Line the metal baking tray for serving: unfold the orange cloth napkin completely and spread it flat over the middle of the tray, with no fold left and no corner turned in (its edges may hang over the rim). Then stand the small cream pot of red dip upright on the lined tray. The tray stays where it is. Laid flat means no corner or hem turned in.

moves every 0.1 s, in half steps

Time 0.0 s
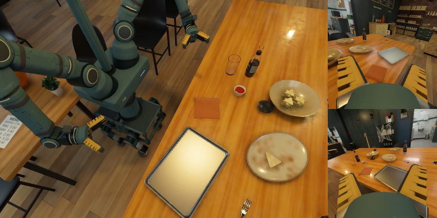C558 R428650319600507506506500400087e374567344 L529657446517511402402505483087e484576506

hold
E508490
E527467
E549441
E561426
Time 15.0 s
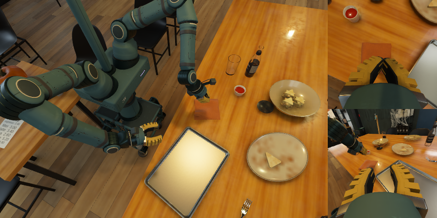C558 R478674328593523529530500404036e392588319 L538693384551586495479507402000e509600451

R535516503498496504500 L515450496506520511500
L507480499
R500500500
L500502500
hold
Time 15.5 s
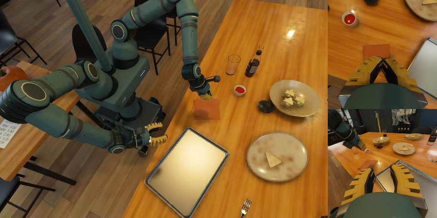C558 R481676329592525529530500405036e395590318 L540689384548587493473508404000e509597455

R500500500 L497502500500498500540
L492510499499496498540
L480526498498492494540
L465544497495484491540
L452558495493478488537
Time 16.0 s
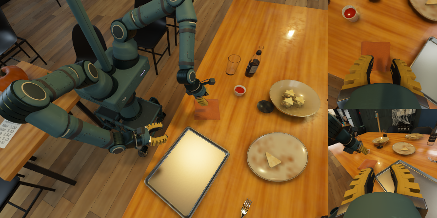C558 R481676329592525529530500405036e395590318 L535695383552585495482506402048e509599452

L439574494493472485500
L437578494492472483500
L442572495493474485500
L452558497493478488500
L468540498495484491500
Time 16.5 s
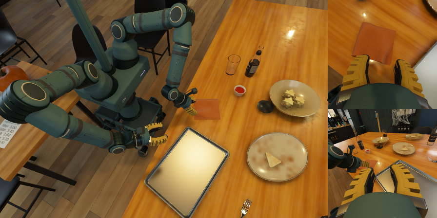C558 R481676329592525529530500405036e395590318 L520713382563578503504501400054e509611436

L479526499496490495500
hold
L497502500500498500500
hold
L499500498
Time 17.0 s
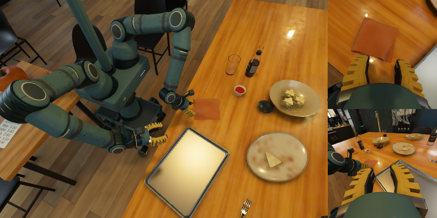C558 R481676329592525529530500405036e395590318 L519715382564577505507500400054e509615432

hold
L500502500500500500497
L506504501500502500500
L513508500
L524516501500506500500
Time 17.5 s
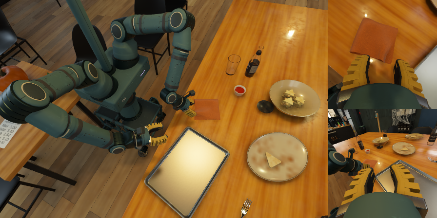C558 R481676329592525529530500405036e395590318 L520716382564577504506500400052e509615433

L534524504500508500500
L538528506500510500500
L534528504500508500500
L525528503500506500500
L518528501
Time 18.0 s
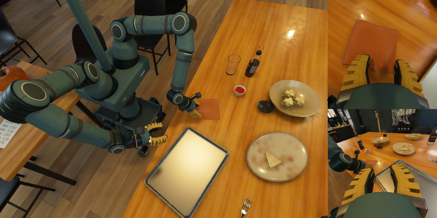C558 R481676329592525529530500405036e395590318 L528723383564577500499500400052e511620435

L513526500
L509522498
L506518501
L503512500499500498488
L502506499
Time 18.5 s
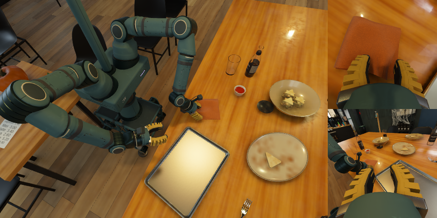C558 R481676329592525529530500405036e395590318 L530728383565576500500500400052e512624434

L500502497500500500479
hold
L499500498500500500469
L500500497
L499500496500500500490
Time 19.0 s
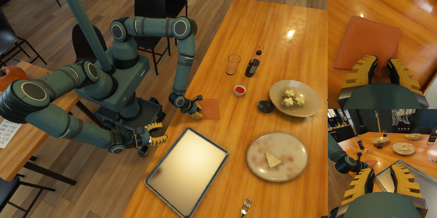C558 R481676329592525529530500405036e395590318 L530728382565576500500500400019e512625434

L499500496500500500490
L500500497500500500496
hold
hold
L500500500500500500494
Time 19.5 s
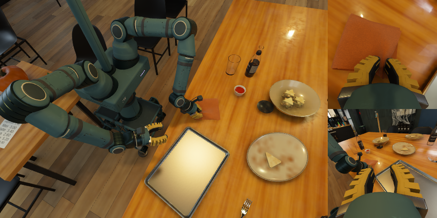C558 R481676329592525529530500405036e395590318 L530728382564576500500500400009e512625433

L500500500500500500494
hold
hold
hold
hold
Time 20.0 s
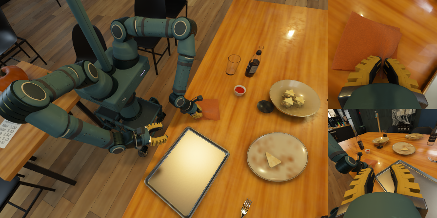C558 R481676329592525529530500405036e395590318 L530728382564576500500500400007e512625433

hold
hold
hold
hold
hold
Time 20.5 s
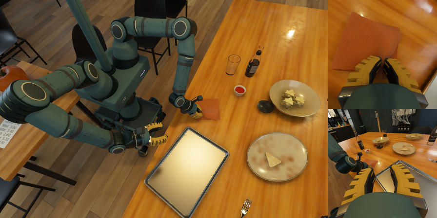C558 R481676329592525529530500405036e395590318 L530728382564576500500500400007e512625433

hold
hold
hold
hold
hold
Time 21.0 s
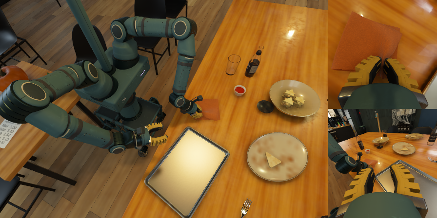C558 R481676329592525529530500405036e395590318 L530728382564576500500500400007e512625433

hold
hold
hold
hold
hold
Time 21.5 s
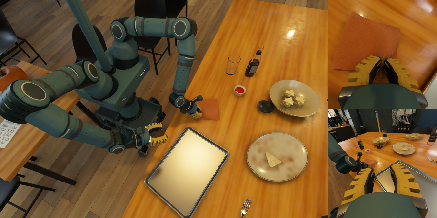C558 R481676329592525529530500405036e395590318 L530728382564576500500500400007e512625433

hold
hold
hold
hold
hold
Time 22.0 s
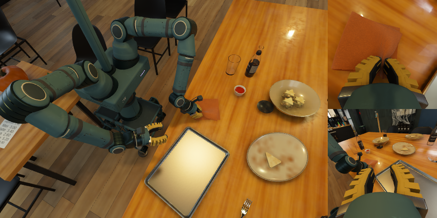C558 R481676329592525529530500405036e395590318 L530728382564576500500500400007e512625433

hold
hold
hold
hold
hold
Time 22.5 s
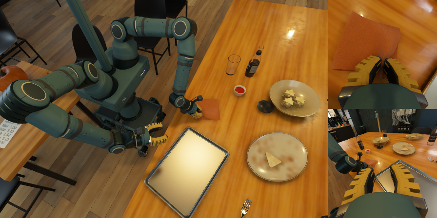C558 R481676329592525529530500405036e395590318 L530728382564576500500500400007e512625433

hold
hold
hold
hold
hold
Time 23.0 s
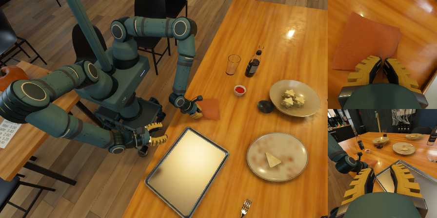C558 R481676329592525529530500405036e395590318 L530728382564576500500500400007e512625433

hold
hold
hold
hold
hold
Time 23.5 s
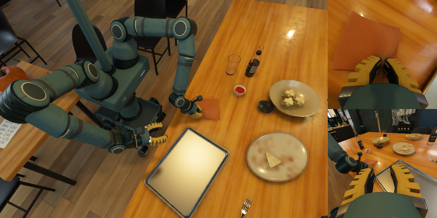C558 R481676329592525529530500405036e395590318 L530728382564576500500500400007e512625433

hold
hold
hold
hold
hold
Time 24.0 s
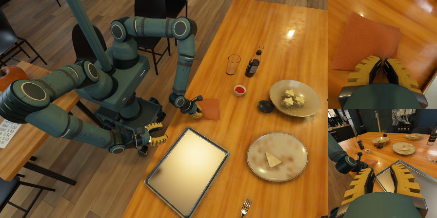C558 R481676329592525529530500405036e395590318 L530728382564576500500500400007e512625433

hold
hold
hold
hold
hold
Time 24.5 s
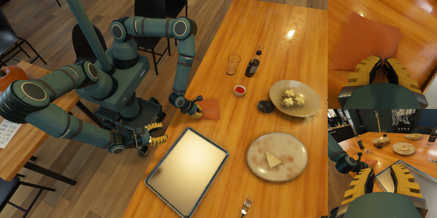C558 R481676329592525529530500405036e395590318 L530728382564576500500500400007e512625433

L500498500
L500496500
L500494500
L500494500
L500492500
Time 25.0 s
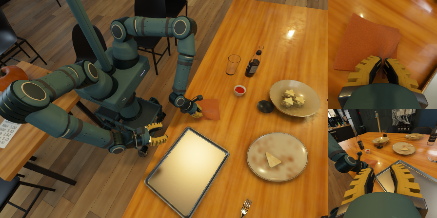C558 R481676329592525529530500405036e395590318 L530727382564576500500500400007e512624433

L500486500
L500476503
L501466504
L507452505501504502500
L511440504502508506500
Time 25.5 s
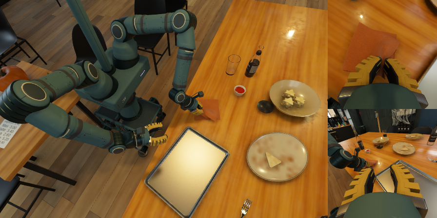C558 R481676329592525529530500405036e395590318 L531718383564577499498501400007e512618436

R503500500 L516426500505514509500e496440544
R506502501 L520416499507520512500
R508504501500498500500 L524410499508526514500
R511506501500498503500 L530404496509530518500
R510506503500498503500 L529402495509532518500
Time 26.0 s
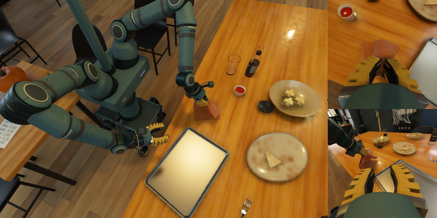C558 R483677329592526530531500405036e396591317 L537696382553585492477505403007e509601449

R508504504 L529404495509534518500
R510504510500498497500 L532402495511534520500
R513506520503496495500 L529404495511534520500
R524512540505494491500 L530402496511534520500e501488543
R534516559506490485500 L530402496511534520500
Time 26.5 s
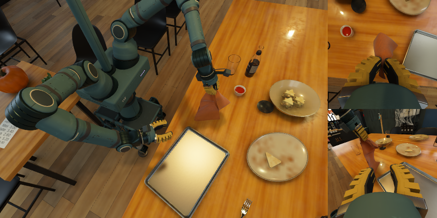C558 R487679335592520534535501406036e399594315 L545670381534593487448507415007e506591461

R545520579509488480500 L530404496511534520500
R550524588511486476500 L529406495512534518500
R552524594511484476500 L529406495511532517500
R554524597511484476500 L529404495509532518500
R551522590510486477500 L527412496509530518500
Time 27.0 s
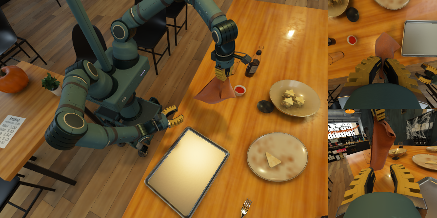C558 R501685359588497547547501412036e413616307 L552645380514598488425503434007e507592462

R543520576509488480500 L522424495510528515500
R530514553509492485500 L518444496507520509500
R518510539505494491500 L510462497505514506500
R511504520 L507482499
R503502508500498497500 L502494499
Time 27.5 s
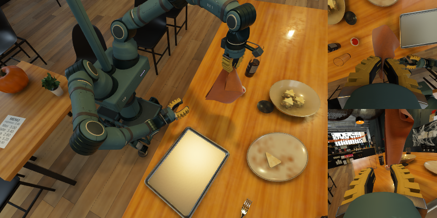C558 R507687370584486552552500415036e424630307 L556634379506599491417500445007e507595454

R500500500 L501500502500500500500
hold
hold
hold
hold
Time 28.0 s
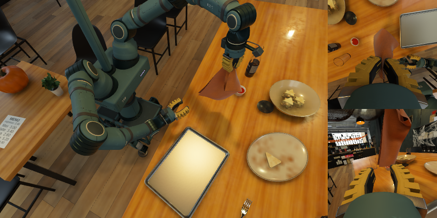C558 R506687370584486552553500415036e424631307 L556634380506599491417500445007e507595454

hold
hold
hold
hold
hold
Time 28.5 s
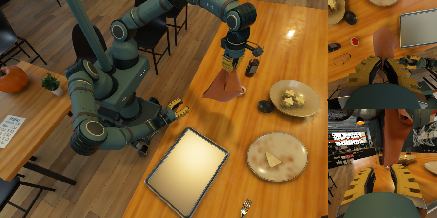C558 R506687370584486552553500415036e424631307 L556634380506599491417500445007e507595454

hold
hold
hold
hold
hold
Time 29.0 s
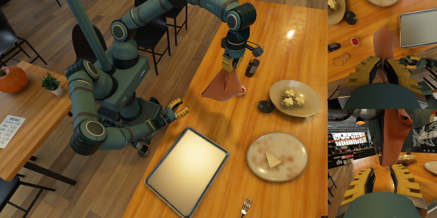C558 R506687370584486552553500415036e424631307 L556634380506599491417500445007e507595454

hold
hold
hold
hold
hold
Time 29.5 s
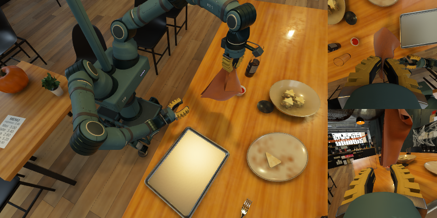C558 R506687370584486552553500415036e424631307 L556634380506599491417500445007e507595454

hold
hold
hold
hold
hold
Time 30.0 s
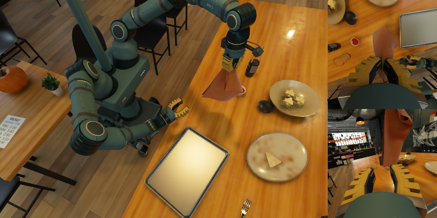C558 R506687370584486552553500415036e424631307 L556634380506599491417500445007e507595454

hold
hold
hold
hold
hold
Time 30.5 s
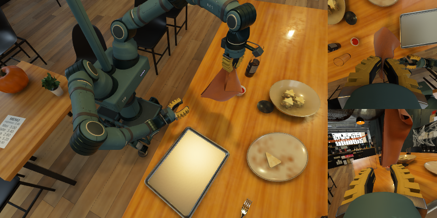C558 R506687370584486552553500415036e424631307 L556634380506599491417500445007e507595454

hold
hold
hold
hold
hold
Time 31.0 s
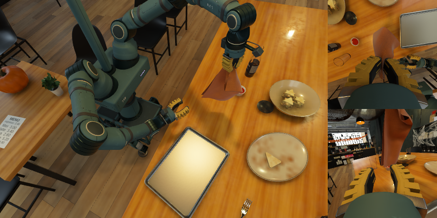C558 R506687370584486552553500415036e424631307 L556634380506599491417500445007e507595454

hold
hold
hold
hold
hold
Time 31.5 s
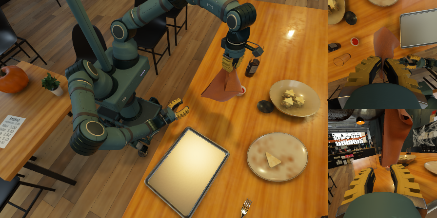C558 R506687370584486552553500415036e424631307 L556634380506599491417500445007e507595454

hold
L498500501501496502500
L495500507502492503500
L492500512505486506500
L489500519506480511500
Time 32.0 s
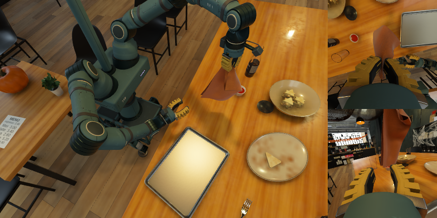C558 R506687370584486552553500415036e424631307 L554634381503600494421499439007e507595454

L486502524508476514500
L484502528510472515500
L482502529511470517500
L482502529512468516500
L484502528511470514500
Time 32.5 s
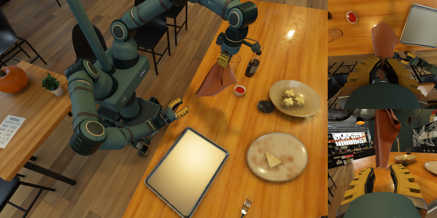C558 R506687370584486552553500415036e424631307 L550635388490600502440496420006e507594456

L484502528510470515500
L482500529510470515500
L482502529511470517500
L484502528511470517500
L484502528511468517500
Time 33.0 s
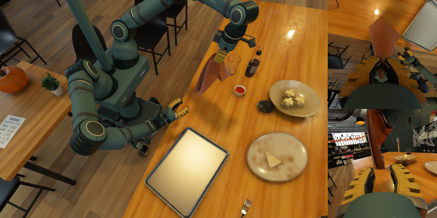C558 R506687370584486552553500415036e424631307 L546635396475597506464497407006e507593460

L484502525510472513500
L486502521509476511500
L491500515506484508500
L495500509503490508500
hold
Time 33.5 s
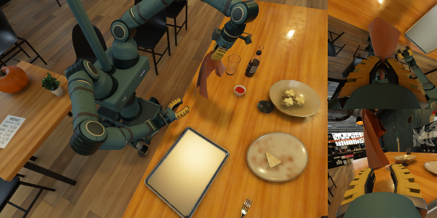C558 R506687370584486552553500415036e424631307 L543635400466594507480500402006e507592463

hold
hold
hold
hold
hold
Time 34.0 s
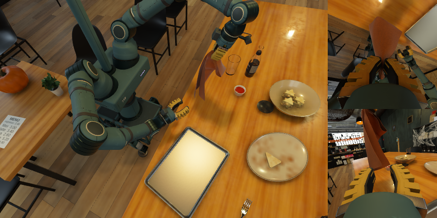C558 R506687370584486552553500415036e424631307 L543635400466594507480500402006e507593463

hold
hold
hold
hold
hold
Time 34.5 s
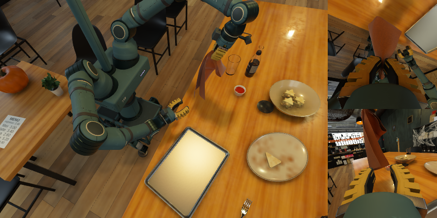C558 R506687370584486552553500415036e424631307 L543635400466594507480500402006e507593463

hold
hold
hold
hold
hold
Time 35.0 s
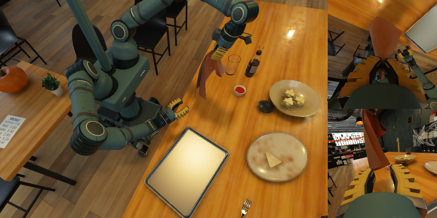C558 R506687370584486552553500415036e424631307 L543635400466594507480500402006e507593463

hold
hold
hold
hold
hold
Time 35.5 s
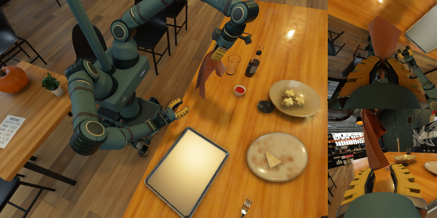C558 R506687370584486552553500415036e424631307 L543635400466594507480500402006e507593463

hold
hold
R504500502498496501500
R508502507498488501500
R516502513498480501500
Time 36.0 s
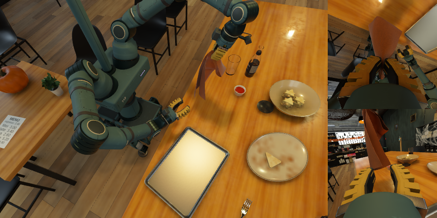C558 R507688371581487557557500418036e425630308 L543635400466594507480500402006e507593463

R521502517498472504500
R526502520498466504500
R526504520497466502500
R526504523497466502500
R526502523497468502500
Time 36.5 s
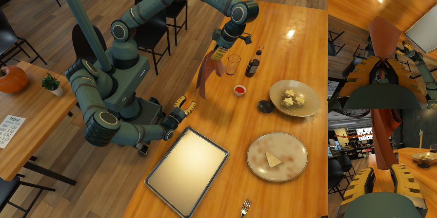C558 R514688376562490578578500438036e435627313 L543635400466594507480500402006e507593463

R524500527497474502500
R524500530498482501500
R521500529
R521498529
R519498531
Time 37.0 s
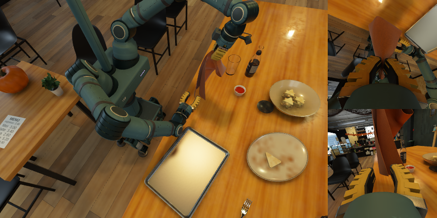C558 R520688383553491584585500447036e444628319 L543635400466594507480500402006e507593463

R519498531
R515498522
R508500514
R505500506
R502500503
